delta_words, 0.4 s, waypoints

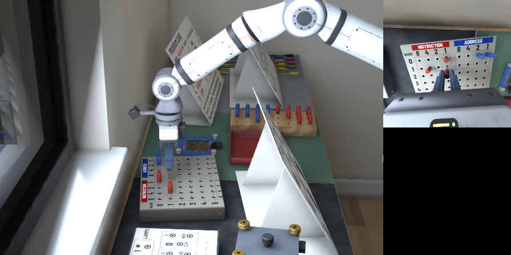R -63 778 1423, 0 100 0, -5 0 100, 12. Base. Camera 880, 0 43 90, 100 0 0

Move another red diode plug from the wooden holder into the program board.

R down 33 tipaway 0 close 12 B500500500
